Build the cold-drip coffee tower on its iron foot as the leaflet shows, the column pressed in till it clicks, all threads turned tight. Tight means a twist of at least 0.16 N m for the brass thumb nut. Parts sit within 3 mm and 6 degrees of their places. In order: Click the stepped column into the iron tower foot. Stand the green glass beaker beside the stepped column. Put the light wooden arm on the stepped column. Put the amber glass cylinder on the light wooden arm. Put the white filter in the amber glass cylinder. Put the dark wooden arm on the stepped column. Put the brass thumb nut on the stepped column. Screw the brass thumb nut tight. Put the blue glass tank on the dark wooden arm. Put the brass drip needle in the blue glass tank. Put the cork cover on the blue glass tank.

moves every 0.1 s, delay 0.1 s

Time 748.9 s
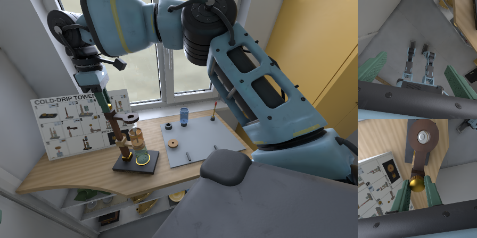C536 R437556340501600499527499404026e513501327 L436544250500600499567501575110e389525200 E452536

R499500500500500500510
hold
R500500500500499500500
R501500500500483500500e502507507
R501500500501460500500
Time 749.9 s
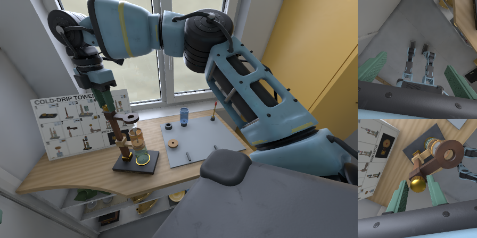C536 R437556340501600500596499472036e513508332 L435544250500600499567501575110e389525200 E452536

R500501500500447500500
R500500500500448500500e501503502
R500500500500446500500
R499500499500445500500
R500501500500444500500e499505503
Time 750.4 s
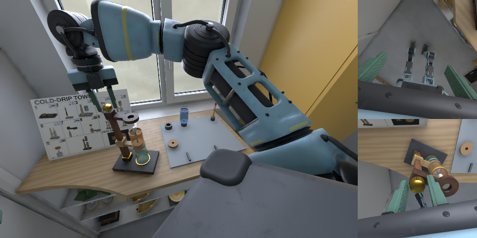C536 R437556340501600500574499567036e513511334 L436544250500600499567501575110e389525200 E452536

R500500500500444500500
R500500500500445500500
R500501500500444499500
R500500501500443499500
R500500500500444500500
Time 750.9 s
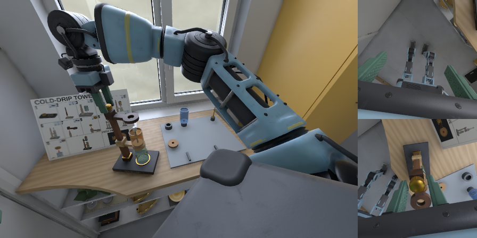C536 R437556340501600500467500594036e512515335 L436544250500600499567501575110e389525200 E452536

R500500500499445500500e500502501
R500501500500444499500
R500500500500444500500
R500500500500444500500
R500500500500444500500
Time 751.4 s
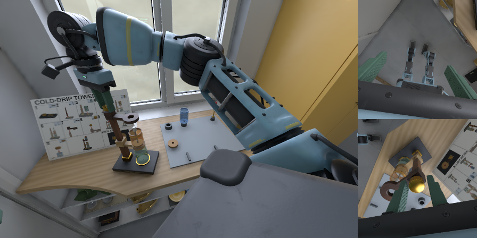C536 R437556340501600500404501529036e512517337 L436544250500600499567501575110e389525200 E452536

R500500500500444499500
R500500500500444499500
R500500500500444500500
R500501500500444500500e500502501
R500500500500457499487
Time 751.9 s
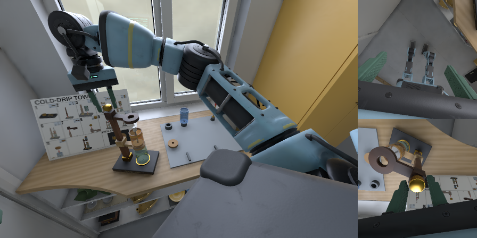C536 R437556340501600500435501424036e512520337 L436544250500600499567501575110e389525200 E452536

R500500499500479499500
R500499500500495500500
hold
R500500500500513500500
R500500500500535500500
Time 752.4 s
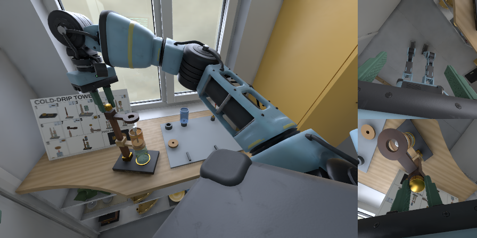C536 R437556340501600500449501414026e511520337 L436544250500600499567501575110e390525200 E452536

R500500500500550500500
R500500500500555500500
R500500500500556501500e503493499
R500500500500556501500
R500500500500556500500
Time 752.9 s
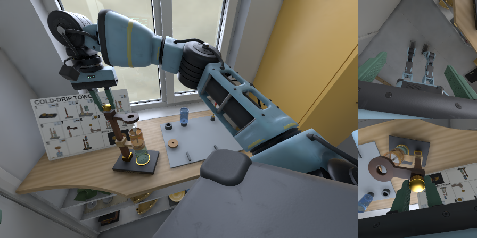C536 R437556340501600500400501503026e512518337 L435544250500600499567501575110e389525200 E452536

R500500500500555500500
R499500500501556501500
R499500500501556501500e502491497
R499500500500556500500
R499500500500555500500
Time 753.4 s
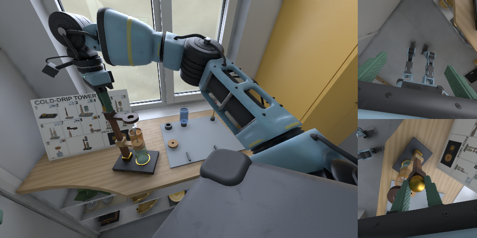C536 R437556340501600500452501588026e512515336 L435544250500600499567501575110e389525200 E452536

R499500500501556501500
R499499501501556501500
R499499501500556501500
R499499501500556500500e501491495
R499499501501557500500
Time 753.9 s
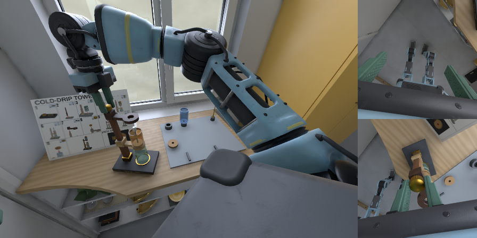C536 R437556340501600499553500585026e513512334 L435544250500600499567501575110e389525200 E452536

R499499501501557500500
R499499502501556501500
R499499502501556501500
R499499502501555500500
R499499502500556500500e500490493
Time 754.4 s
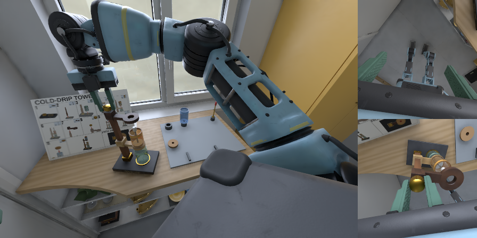C536 R437556340501600500600499495026e513508332 L435544250500600499567501575110e389525200 E452536

R499499502501556501500
R500499502501556500500
R500499502500556500500
R500499501500556500500
R500499501501544500500
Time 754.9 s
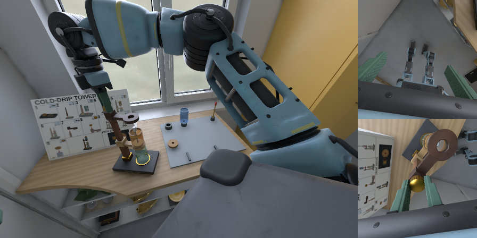C536 R437556340501600500555499416026e513503329 L435544250500600499567501574110e389525200 E452536

R500499501501522500500
hold
hold
R500499501500500500510
R500499501500500500509
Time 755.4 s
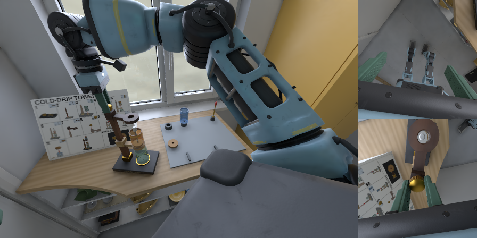C536 R437556340501600500527500404026e513503328 L435544250500600499567501575110e389525200 E452536

hold
hold
R500500499500495500500
R500500499500476500500e501501501
R500501500500456500500
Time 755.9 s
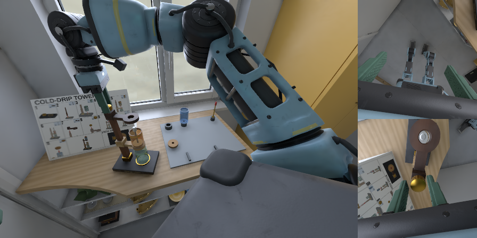C536 R437556340501600500535500406035e513503328 L435544250500600499567501575110e389525200 E452536

R500501500500446500500
R500501501500444500500
R501500501500444499500
R500500500500444499500
R500500500500444500500e500506504
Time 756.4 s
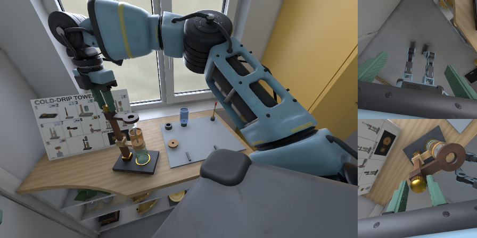C536 R437556340502600500598499480035e513508332 L435544250500600499567501575110e389525200 E452536

R500500500500444500500
R500500500500444500500
R500500500500444500500
R500501500500444500500
R500500500500444499500e499505502
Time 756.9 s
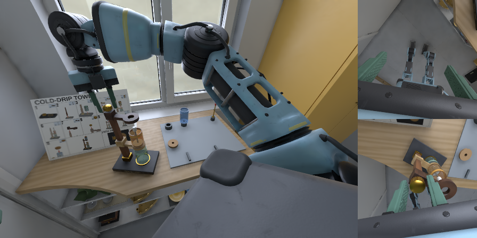C536 R437556340501600500565499576035e513512334 L436544250500600499567501575110e389525200 E452536

R500500500500444499500
R500499499499444500500
R500501500499444500500
R500501500500444500500
R500500500500444500500e499503501
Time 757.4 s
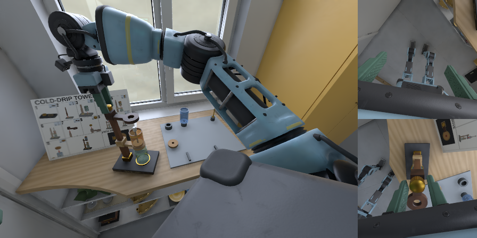C536 R437556340501600500466500594035e512516336 L435544250500600499567501575110e389525200 E452536

R500500500500444500500
R500500500500444500500
R500500500500444499500
R500500500500444499500
R500500500500444500500
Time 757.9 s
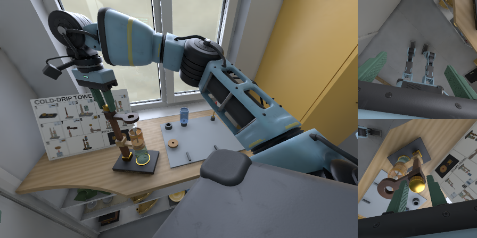C536 R437556340501600500401501516035e512518337 L436544250500600499567501575110e389525200 E452536

R500500500500444500500e501501501
R500501500500444499500
R500500500500443499500
R500501500499448499488
R500499500499468500500
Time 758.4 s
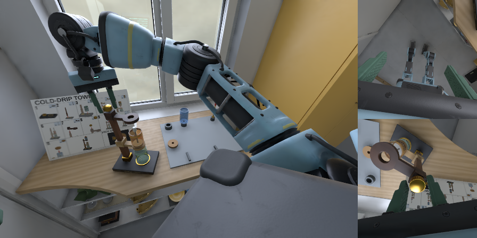C536 R437556340501600500437501422035e511521337 L435544250500600499567501575110e389525200 E452536

R500500500500488500500
hold
R500500500500504500500
R500500500500524500500
R500500500500545500500
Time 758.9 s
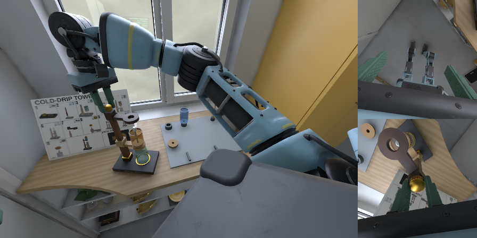C536 R437556340501600500447501415026e511521337 L435544250500600499567501575110e389525200 E452536

R500500500500554500500
R500500500501555500500e501494498
R500500500501556500500
R500500500500556501500
R500500500500556501500e503494499
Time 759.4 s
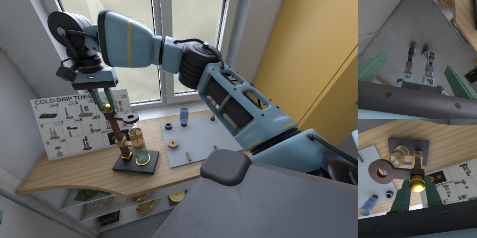C536 R437556340501600500400501499026e512518337 L435544250500600499567501575110e389525200 E452536

R500500500500556500500
R499500500500556500500
R499500500501556500500
R499500500501555500500e502492496
R499500500500556501500
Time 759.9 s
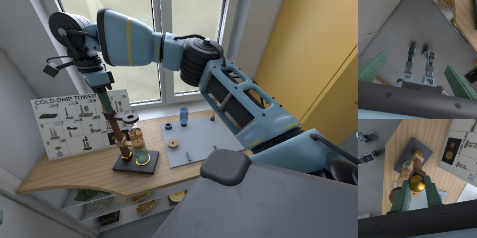C536 R437556340502600500459500591026e512515335 L435544250500600499567501575110e389525200 E452536

R499500500500556501500
R499500501501557501500
R499500501501556500500
R499500501500556500500e501492496
R499500501500556501500
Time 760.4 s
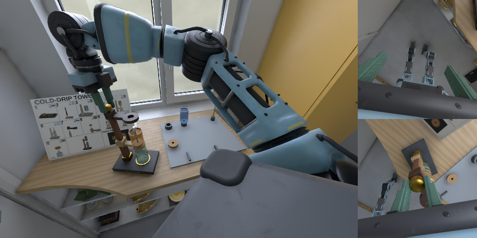C536 R437556340502600500551499586026e513512334 L436544250500600499567501575110e389525200 E452536

R499500501501556501500
R499500501501556500500
R499500501501556500500e500491494
R499500501501556500500
R500500501500556500500
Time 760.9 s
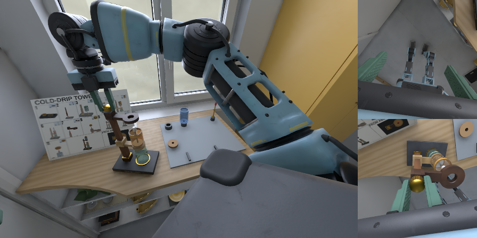C536 R437556340501600500599499487026e513507332 L435544250500600499567501575110e389525200 E452536

R500500501500556501500
R500500501501555500500e500490493
R500500501501555500500
R499500501500553500500
R500500501500533500500
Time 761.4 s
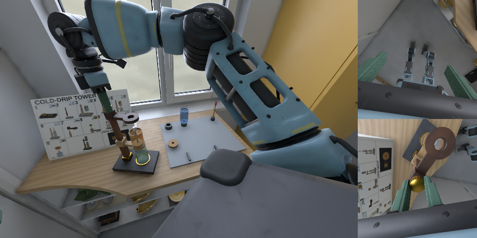C536 R437557340501600500548499412026e513503329 L436544250500600499567501575110e389525200 E452536

hold
hold
hold
R500500501500500500510
hold
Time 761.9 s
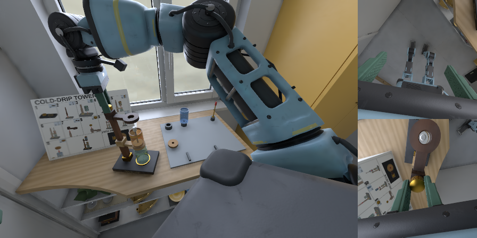C536 R437557340501600500530499405029e513503328 L436544250500600499567501575110e389525200 E452536

R500500500
hold
R500499499500487500500
R499500500500465500500
R500501501500450500500
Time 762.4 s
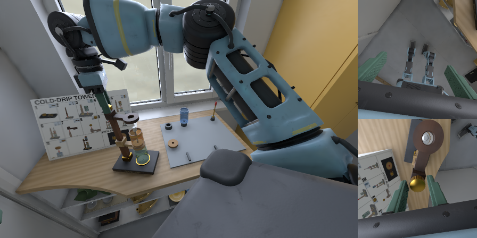C536 R437557340501600500561499421036e513504329 L435544250500600499567501575110e389525200 E452536

R500501500500445500500e501506505
R500500500500444500500
R500500499500444500500
R500500500500444500500
R500500500500444500500
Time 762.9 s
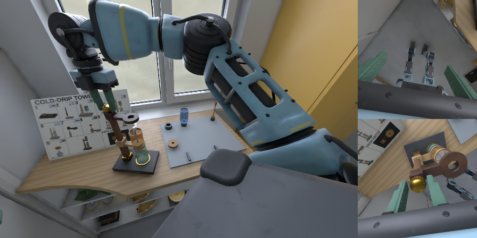C536 R437557340501600500599499514036e513508332 L435544250500600499567501575110e389525200 E452536

R500500500500444499500
R500500500500444499500e499507503
R500500500500444500500
R500501500499445500500
R500501500499444500500e499504502
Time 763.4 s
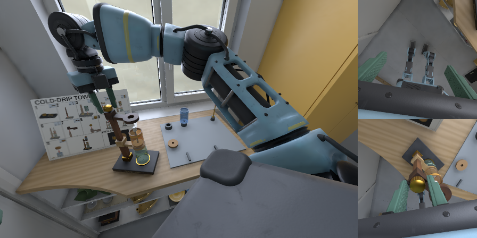C536 R437557340501600500537500593036e513513335 L435544250500600499567501575110e389525200 E452536

R500500500500444500500
R500500500500445500500
R500500500500445500500
R500500501500445500500
R501500500500444499500
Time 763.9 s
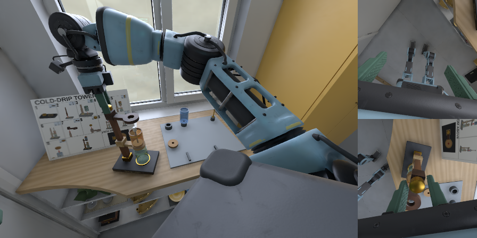C536 R437557340501600500437501578036e512516336 L435544250500600499567501575110e389525200 E452536

R500500500500444500500
R500500500500445500500
R500501500500445499500e499502500
R500500500500444499500
R499499500499444500500
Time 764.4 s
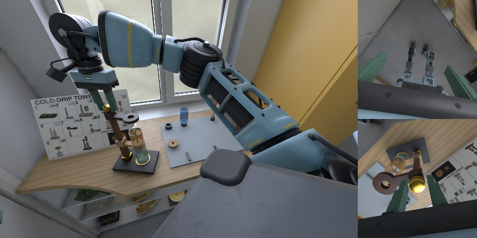C536 R437557340501600501400501495036e512518337 L435544250500600499567501575110e389525200 E452536

R500500500499444500500
R500501500500444500500
R500500500500444500500
R500500500500457499487
R500500500500479499500
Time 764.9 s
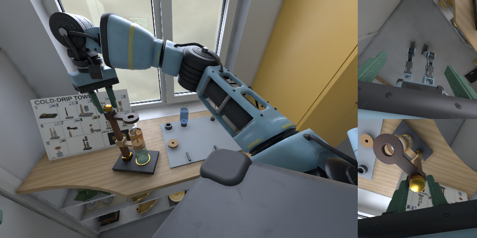C536 R437557340501600500449501414031e511522338 L435544250500600499567501575110e389525200 E452536

hold
R500500500
R500500500500513500500e503496499
R500500500500535500500
R500500500500551500500
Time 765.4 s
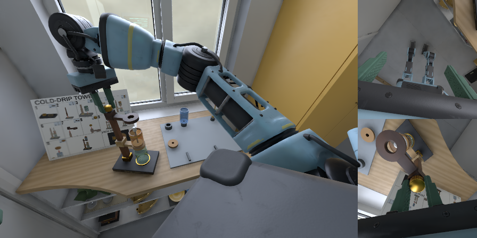C536 R437557340501600500434501425027e511521337 L435544250500600499567501575110e389525200 E452536

R500500500501556500500
R500500500501556500500
R500500500501556501500e503494499
R500500500500557501500
R500500500500556500500
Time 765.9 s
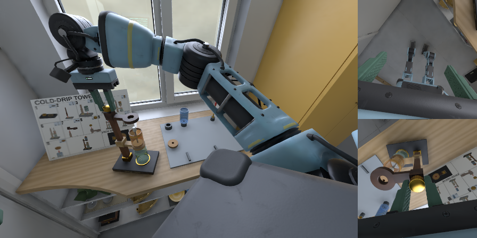C536 R437557340501600500402501521027e512518337 L435544250500600499567501575110e389525200 E452536

R499500500500555500500
R499500500500556500500e502493497
R499500500501556501500
R499500500501556501500
R499500500500556500500
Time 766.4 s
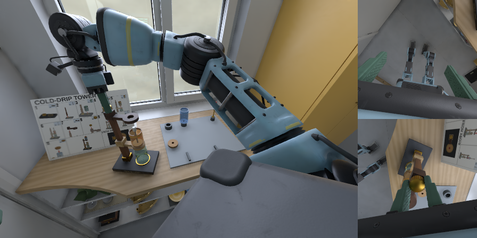C536 R437557340501600500469500595027e513515336 L435544250500600499567501575110e389525200 E452536

R499500500500556500500e501492496
R499500501501556501500
R498500501501556501500
R499500501501557500500
R499500501501556500500
